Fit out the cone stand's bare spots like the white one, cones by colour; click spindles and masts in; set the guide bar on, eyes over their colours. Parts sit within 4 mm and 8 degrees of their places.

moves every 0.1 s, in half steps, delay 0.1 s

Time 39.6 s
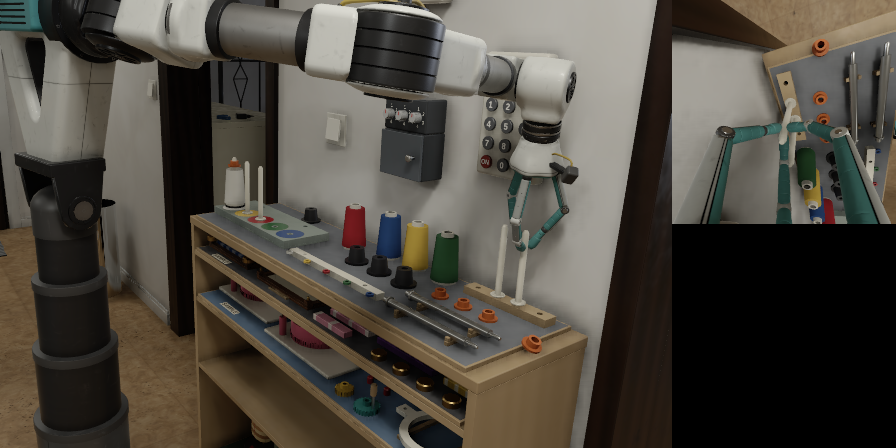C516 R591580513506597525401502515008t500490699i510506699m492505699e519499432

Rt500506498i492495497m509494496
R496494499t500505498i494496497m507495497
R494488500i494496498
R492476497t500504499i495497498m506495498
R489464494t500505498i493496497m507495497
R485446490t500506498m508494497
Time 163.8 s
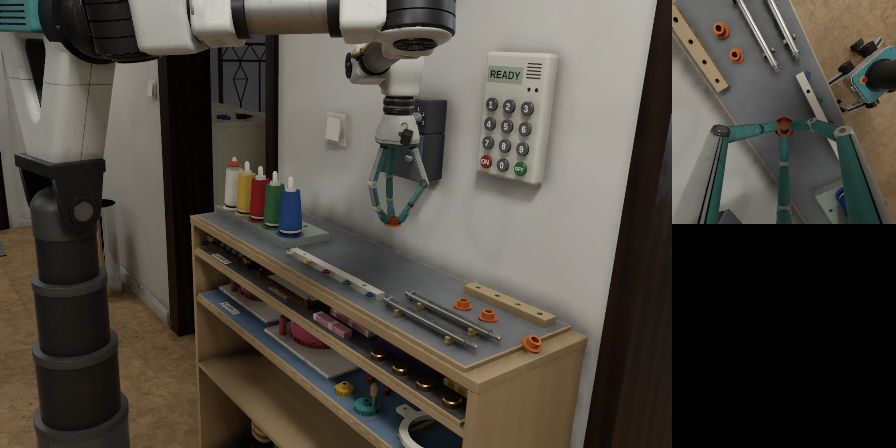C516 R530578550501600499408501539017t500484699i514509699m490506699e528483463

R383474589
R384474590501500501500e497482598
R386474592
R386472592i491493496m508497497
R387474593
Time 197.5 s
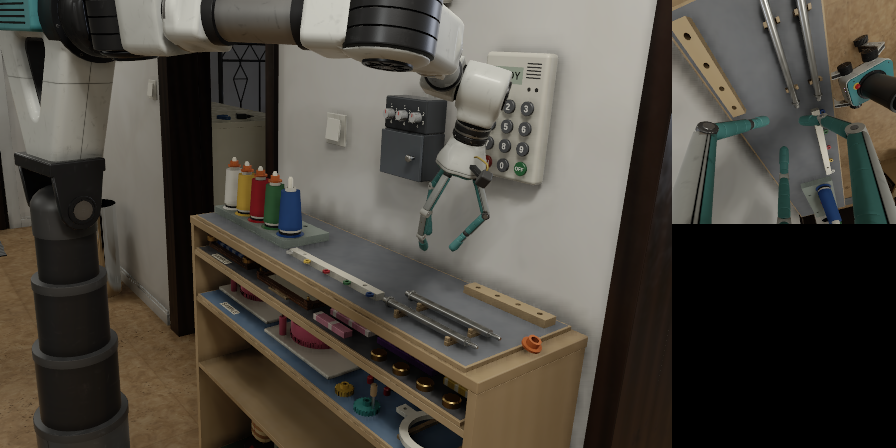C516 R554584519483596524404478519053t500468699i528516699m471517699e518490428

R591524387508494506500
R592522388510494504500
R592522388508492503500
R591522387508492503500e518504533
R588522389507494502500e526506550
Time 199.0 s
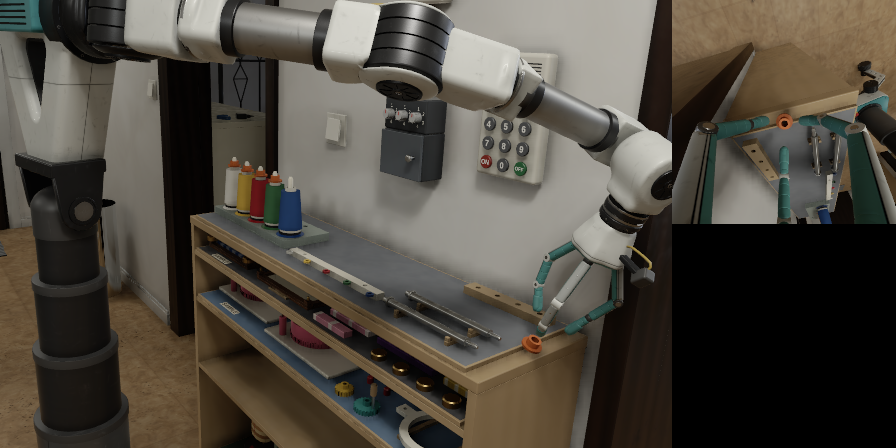C516 R592601475475591532405471509053t500468699i528516699m471517699e524499444

hold
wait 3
R490494501
R487492501
hold
hold
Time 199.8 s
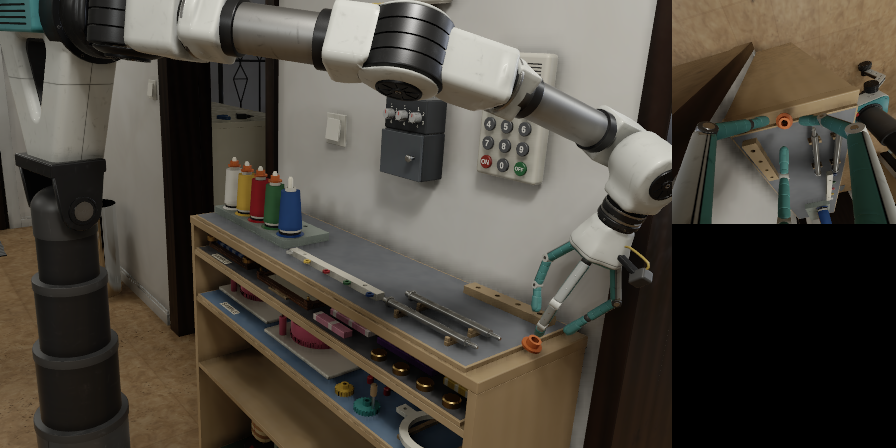C516 R592601476476592532405471509053t500468699i528516699m471517699e524498443

R492494500
hold
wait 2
R491500503t500504500i496498500m503498500
R490508507
R487524513501502499500t500504500i496498500m503498500
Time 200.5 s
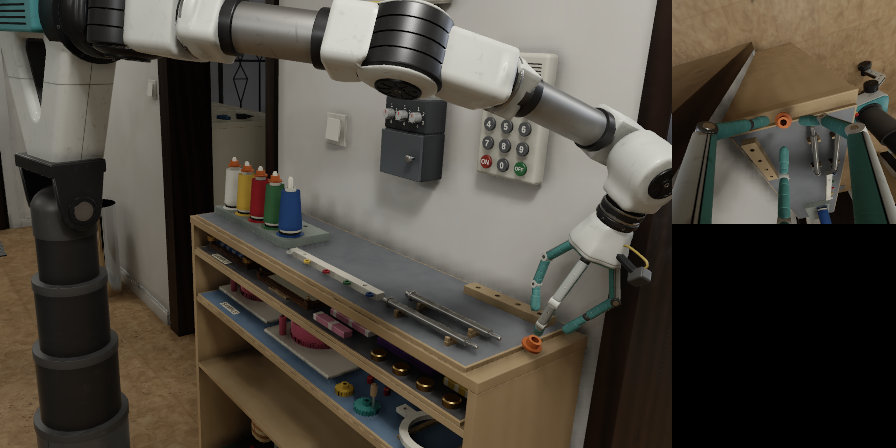C516 R592601476476592532405471509051t500468699i528516699m472516699e523498442

R486536517t500504500i496497500m503498500
R484540518t500504500i496497500m503498500
R483536517t500504500i496498500m503498500
R486526514t500504500i496498500m503498500
R487516510499500499500t500504500i496498500m503498500
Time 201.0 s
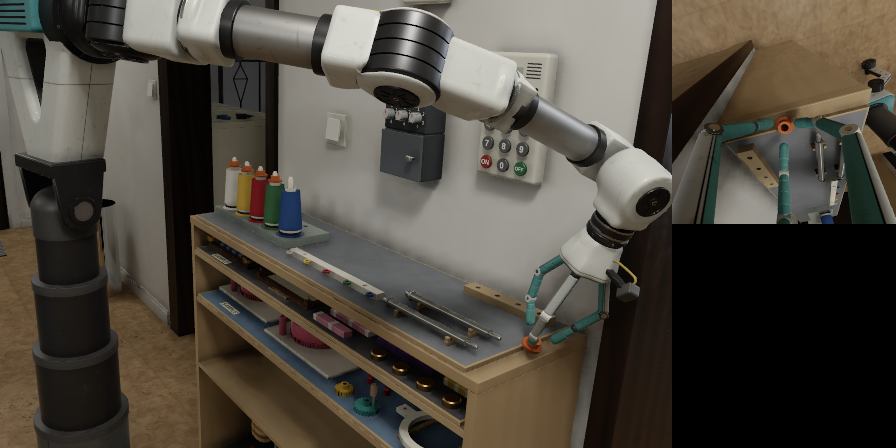C516 R590609479476591533405471510036t500476699i520512699m477513699e524501444

R490506504t500504500i496498500m503498500
Rt500504500i496498500m503498500
Rt500504500i496498500m503498500
Rt500504500i496498500m503498500
R494496500t500504500i496498500m503499500
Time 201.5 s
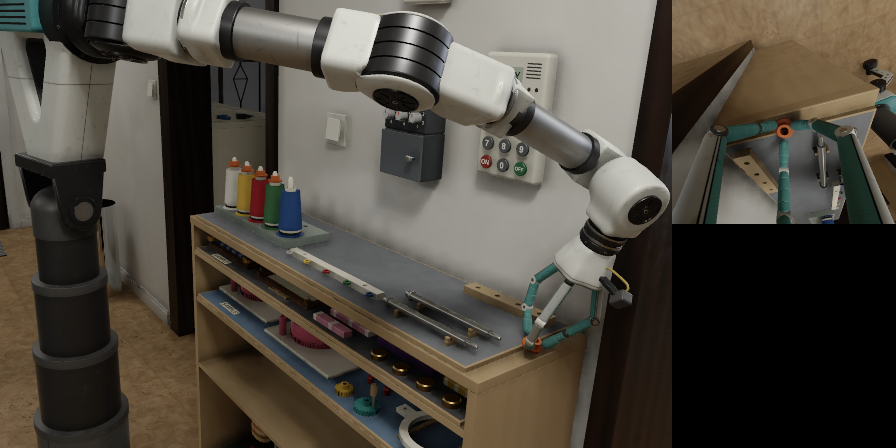C516 R589611480477592532405472510024t500483699i514509699m482510699e523502444

Rt500504500i496497500m503499500
Rt500500501i500499500m503499501
Ri499499499m499500500
Rt500504498i494496497m504497498
Rt500509496i488493495m510494496
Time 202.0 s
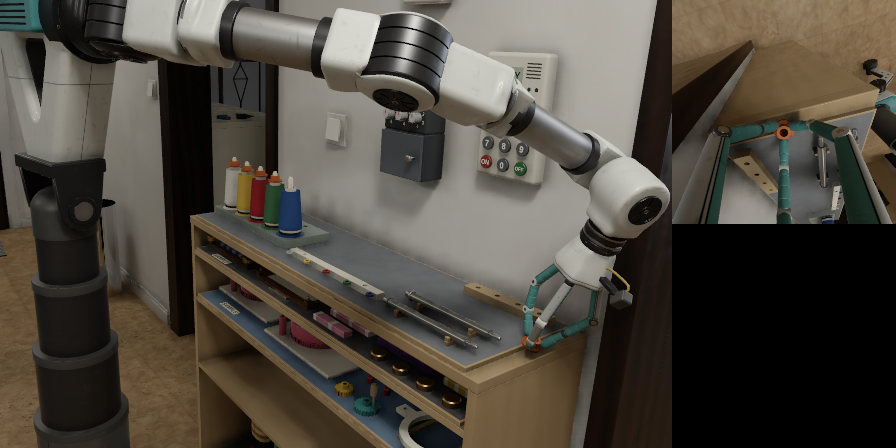C516 R589611480477592532405472510020t500484700i513508699m484509699e523502444

R493490501t500508497i490494497m509495497
R493480501e505500511
R484468510m509495497e501482496
R470458526e493470473
R450454552499500499500
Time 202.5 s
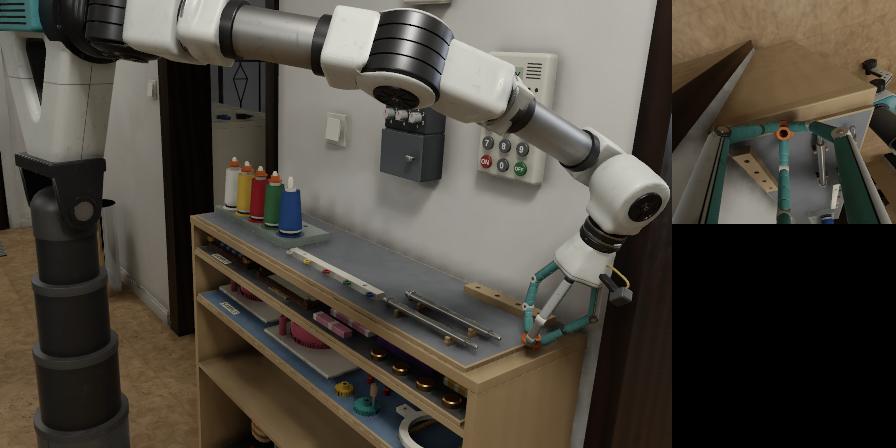C516 R588609481476592532405472510017t500486699i511507699m485509699e523498441

R430454574497500497500
R414454592496500496500
R405454603493500496500
R402454609493500496500
R401454610492500494500
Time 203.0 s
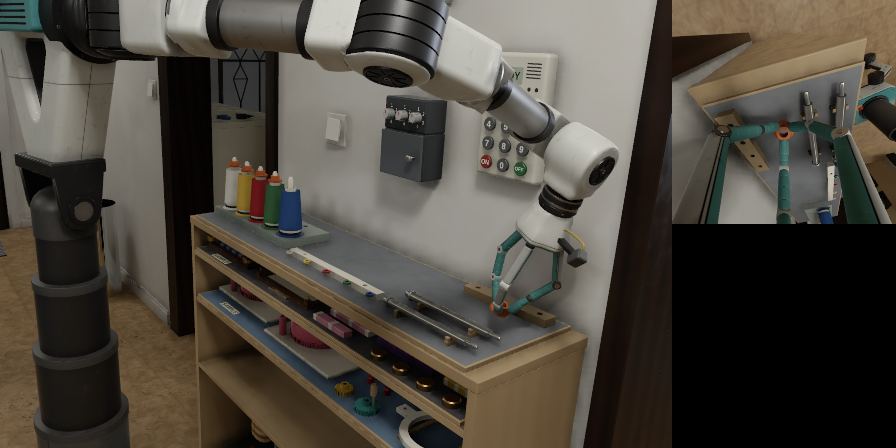C516 R574600497479593529404475511017t500486699i511507699m485509699e518493429

R401454610492500494500
R398454610492500494500e507490510
R399454612492500494500e512488524
R399454612493500493500e518484533
R401456610492500494500
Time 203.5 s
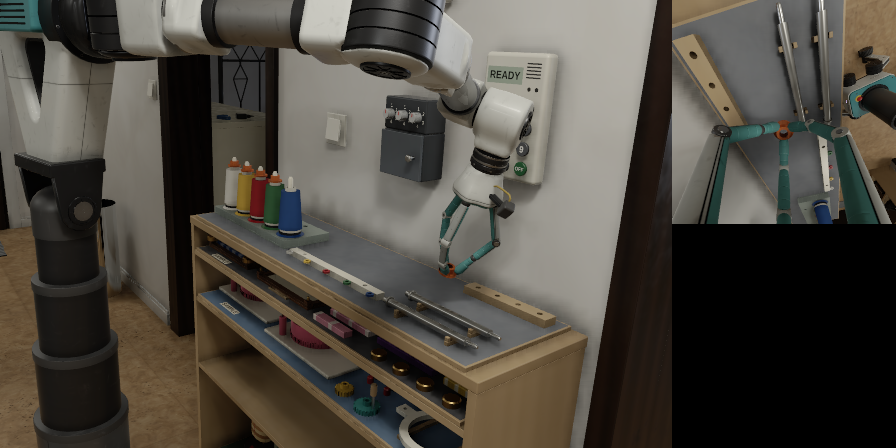C516 R555591519483596523403480512017t500486699i511507699m485509699e519491430

R399456609492500494500
R401456608492500494500t500505499i490494496
R401454610492500494500
R401454610492500494500e527476588
R401456610492500494500e527474599
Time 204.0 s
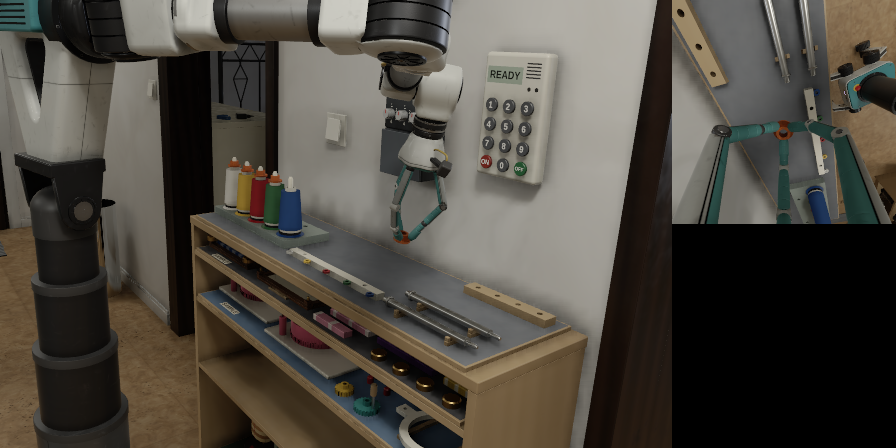C516 R537584538487598517402485513017t500485699i511506699m484508699e523488440

R401456610492500494500e523470604
R399456609492500494500e518472616
R401456608492500494500e512472622
R401456610492500494500e505470629
R401456610493500493500e497468634
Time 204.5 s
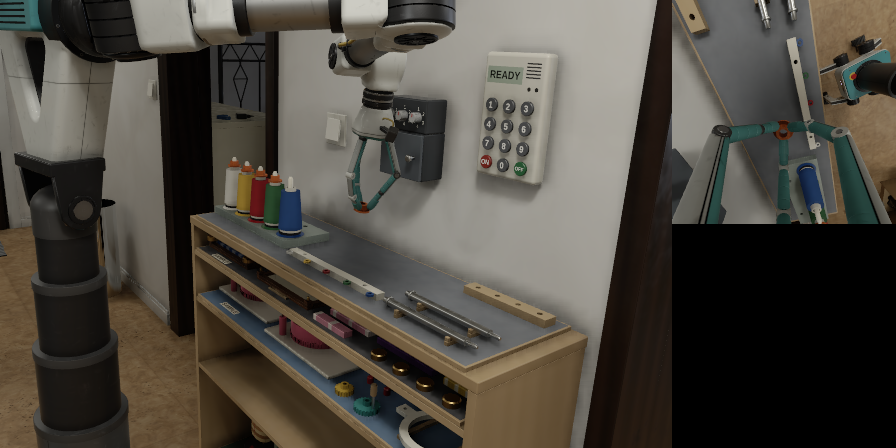C516 R516575563492599510401491514017t500485699i511506699m484508699e528481469

R401458610493500493500e487466641
R401456608492500494500
R401456608492500494500
R401456608492500494500
R405458606493500493500e450472638
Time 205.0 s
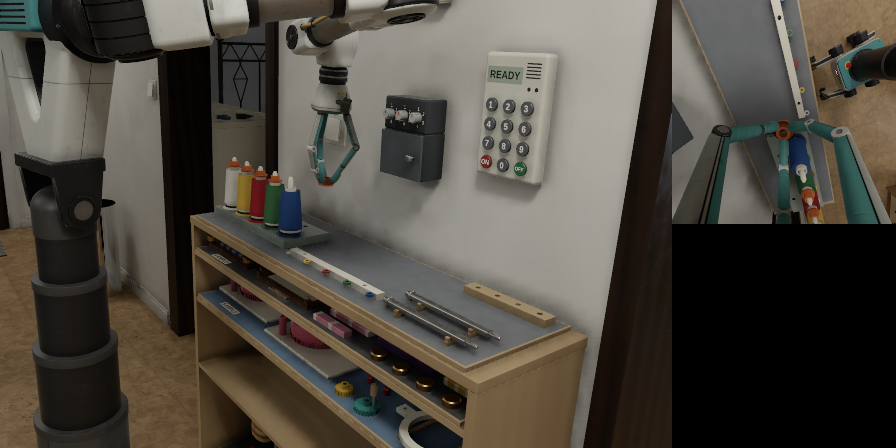C516 R496566585497600504401496515017t500485699i511506699m484508699e523474499

R411464598494500494500e447476624
R420474587e451482601
R435490568499500499500
R454510547
R473524526
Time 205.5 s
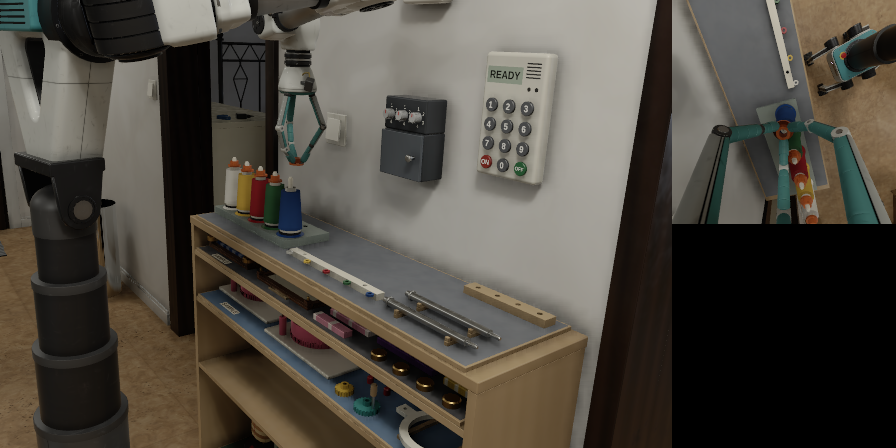C516 R480561603500600500401500515017t500485699i511506699m484508699e513471520

R487528513
R494522503
hold
hold
hold
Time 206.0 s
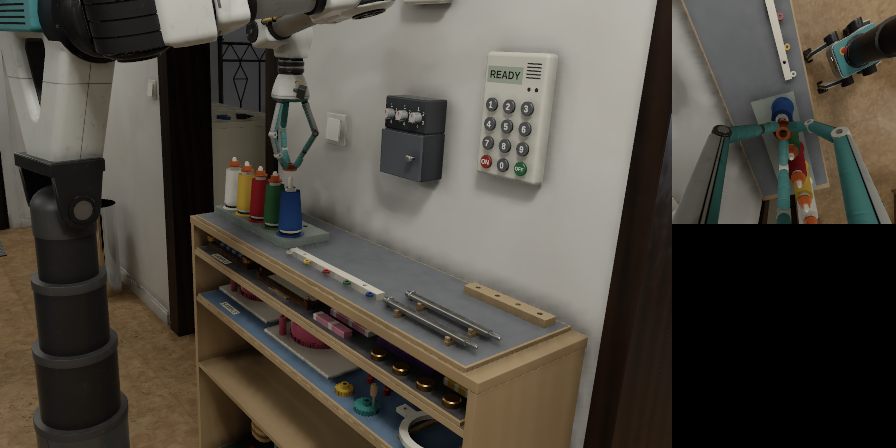C516 R478566605500600500401500515017t500485699i511506699m484508699e513473522

hold
hold
hold
R500500500
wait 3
R497498500499500499500
hold
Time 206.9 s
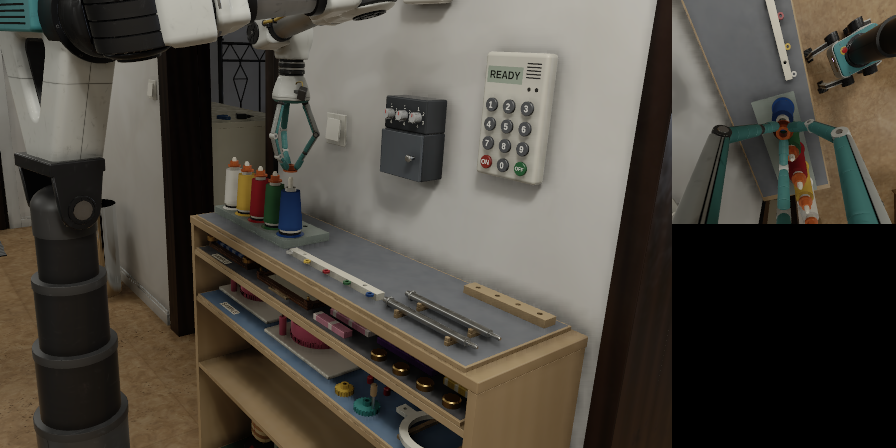C516 R478566605500600500401500515017t500485699i511506699m484508699e513474522

R497498500
R497500500
R497504500499500496500
R499512501497500494500
R499518501
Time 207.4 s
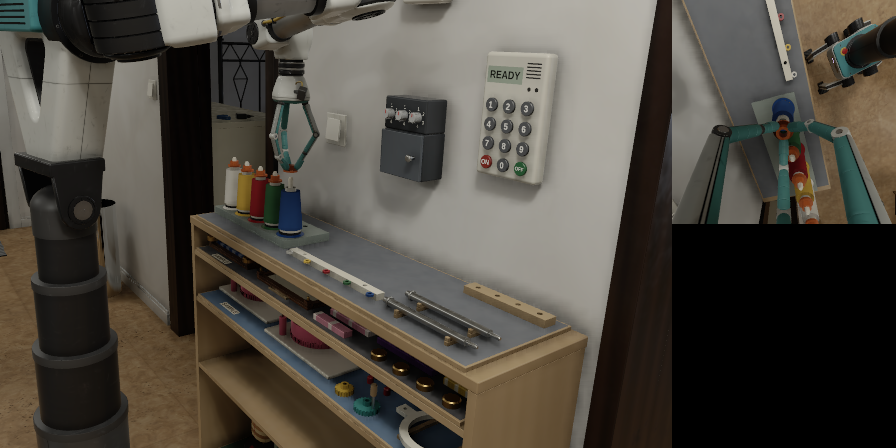C516 R479567605501600500401501515017t500485699i511506699m484508699e512474523

R497524500
R499524499
R497524497
R497526500
R496528499
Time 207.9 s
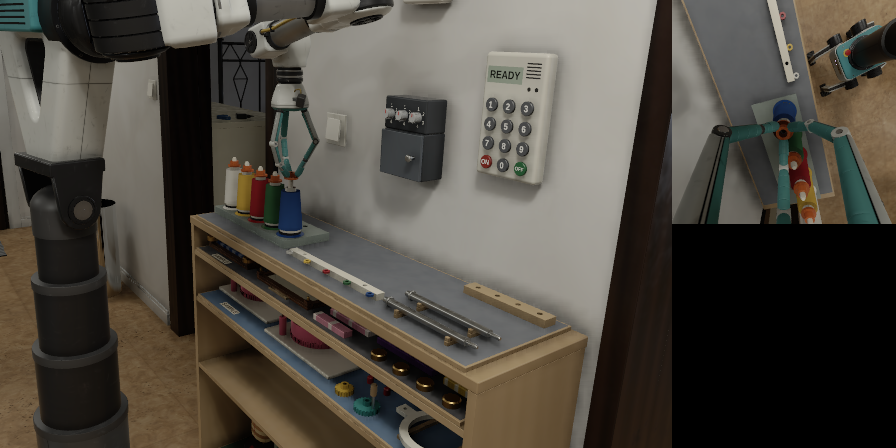C516 R479572605502600499401503515017t500485699i511506699m484508699e512477524

R497524500
R497516500
R497508500
hold
hold
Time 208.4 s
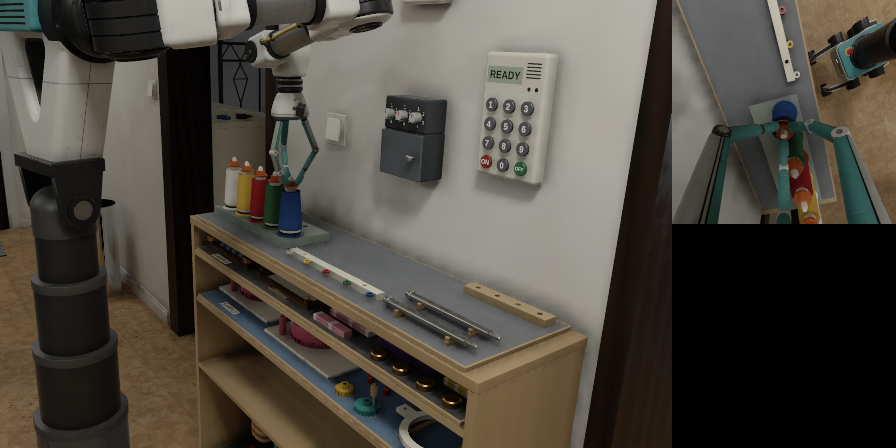C516 R479576605502600499401503515017t500485699i511506699m484508699e512479524

hold
Rt500504499i494497498m507497498
R497500500t500501500i498499500m502499500
R497498500t500499500i501500500m499500500
R497496500t500499500i501501500m499501500
R496486499t500498500i502501500m498501500e500488497
